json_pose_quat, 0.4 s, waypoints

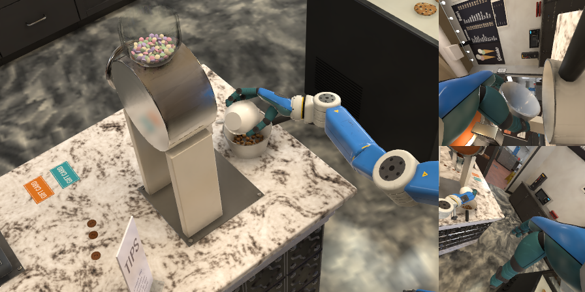R 509 -340 394, 0 0 -100, 100 0 0, 96, tips 15 -12 123, 21 106 124, 4 106 125. L 804 -5 138, 68 60 -43, -72 41 -56, 81, tips 15 0 124, 21 -102 126, 5 -91 126. Base. Camera 321 1018 1282, 32 -59 -74, -91 -40 -8
{"right": {"position": [0.509, -0.340, 0.394], "rotation": [0.002, -0.707, -0.707, 0.000], "gripper": 0.096, "thumb": [0.015, -0.012, 0.123], "index": [0.021, 0.106, 0.124], "middle": [0.004, 0.106, 0.125]}, "left": {"position": [0.804, -0.005, 0.138], "rotation": [0.535, -0.541, 0.649, 0.015], "gripper": 0.081, "thumb": [0.015, 0.000, 0.124], "index": [0.021, -0.102, 0.126], "middle": [0.005, -0.091, 0.126]}, "base": [0.000, 0.000, 0.000]}

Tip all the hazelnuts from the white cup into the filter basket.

{"right": {"position": [0.509, -0.339, 0.395], "rotation": [0.001, -0.707, -0.707, 0.000]}, "left": {"position": [0.802, -0.004, 0.138], "rotation": [0.535, -0.542, 0.648, 0.014], "gripper": 0.066, "thumb": [0.017, -0.034, 0.122], "index": [0.020, -0.087, 0.129], "middle": [0.004, -0.083, 0.124]}, "base": [0.000, 0.001, 0.000]}
